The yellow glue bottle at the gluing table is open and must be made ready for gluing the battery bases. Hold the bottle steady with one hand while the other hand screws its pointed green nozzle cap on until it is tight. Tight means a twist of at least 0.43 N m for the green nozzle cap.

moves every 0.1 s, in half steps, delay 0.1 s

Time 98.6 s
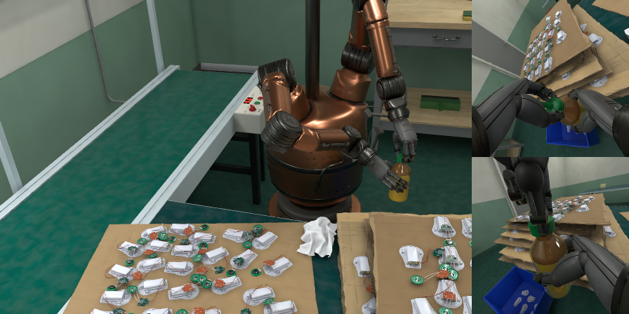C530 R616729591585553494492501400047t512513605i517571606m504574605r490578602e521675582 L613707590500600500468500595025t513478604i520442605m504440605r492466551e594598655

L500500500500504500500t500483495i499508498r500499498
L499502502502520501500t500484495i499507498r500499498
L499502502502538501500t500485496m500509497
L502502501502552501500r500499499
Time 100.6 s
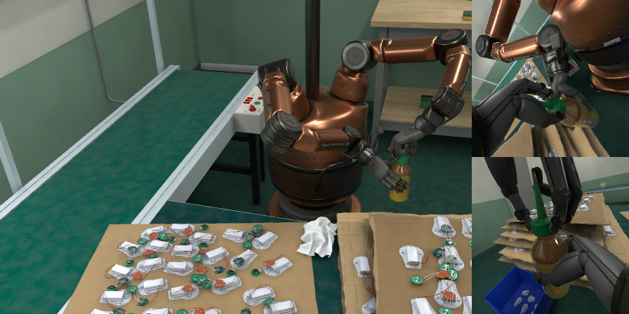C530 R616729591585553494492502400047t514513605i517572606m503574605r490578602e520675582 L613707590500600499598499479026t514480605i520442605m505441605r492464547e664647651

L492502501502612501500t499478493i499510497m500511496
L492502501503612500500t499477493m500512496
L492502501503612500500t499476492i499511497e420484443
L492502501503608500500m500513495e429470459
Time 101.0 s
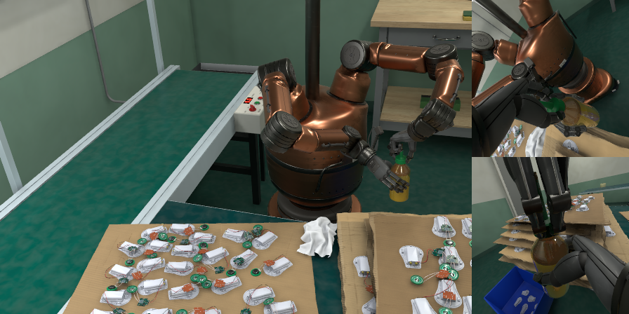C530 R616729591585553494492501400047t513513605i517571606m504574605r490578602e520675582 L613708590500600499552499415025t514479604i520442605m505440605r492464547e650652636

L493500503501596498500
L493500503503582500500t499477493m500512496
L495500504502562501500e470472491
L493500503502542501500t499479493i498509498
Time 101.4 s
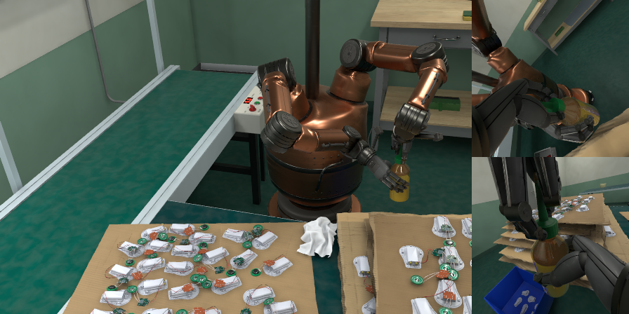C530 R616729591585553494492501400047t512513605i517571606m504574605r490578602e521675582 L613708590500600500485500401025t513479604i521443605m505440605r492464547e639647630

L493500503501520498500t499480494i498508498m500511496
Lt499482494m500510496
Lt499482495i499508498
Lt499483495
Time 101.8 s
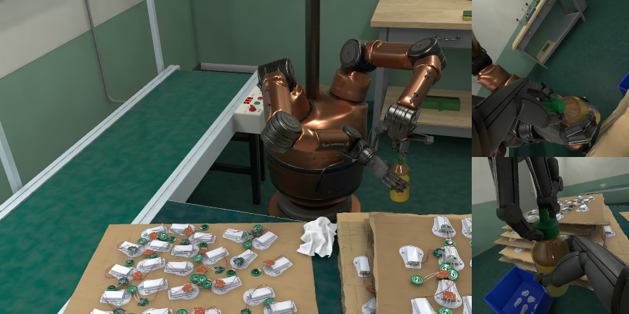C530 R616729591585553494492501400047t511513605i517571606m504575605r490578602e521675582 L613708590500600500467500406026t513479604i520442605m505440606r492464547e637644629

Lt499489497i499505499m500506498
Lt500498500i500501500m500501500
Lt500502500i500498500m500498500
Lt500503500i500496500m500496500
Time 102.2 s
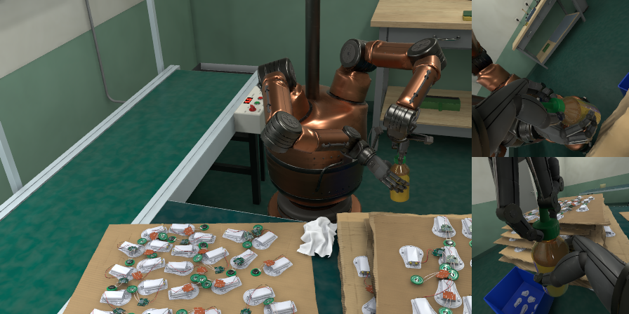C530 R616729591585552494492501400047t511513605i517571606m504575605r490578602e521675582 L613708590500600500467500406026t513480604i520442605m505440606r492464547e637644629

Lt499508500i499492500m500492500r500501501
Lt499509500i499491500r500501504
Lt499506500m500497500
Lt500502500i500498500r500501505
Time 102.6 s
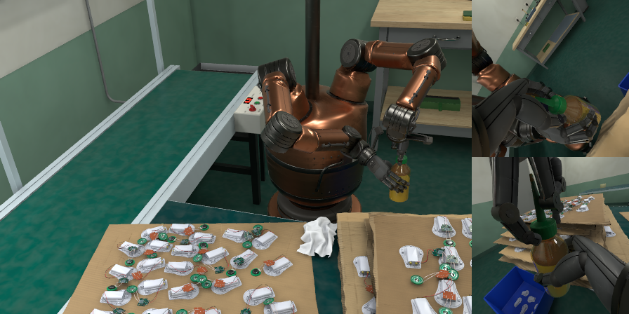C530 R616729591585553494492501400047t511513605i517571606m504575605r490578602e521675582 L612708590500600500467500406041t513487605i520434605m505433606r492465548e636644629

L502498501500498500500i500501500r500501504
Rt505530493m499490498 L502498501500488500500r500501504
L500498500500474500500
L500500500500454500500
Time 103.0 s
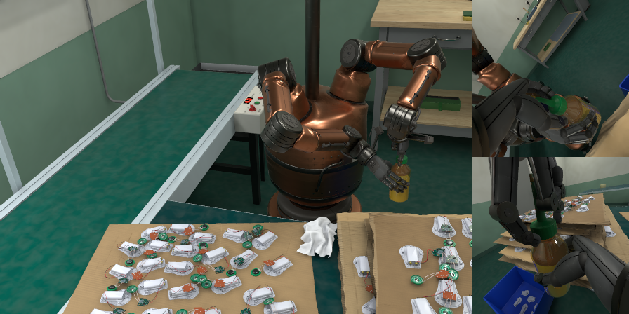C530 R616729591585553494492501400047t511513605i517571606m504575605r490578602e521675582 L612708590500600500468500405044t512489605i520432605m505432606r492466553e637644629

L500500500500434500500
L502500501500414500500
L500500500498400499500
L500500500498392499500
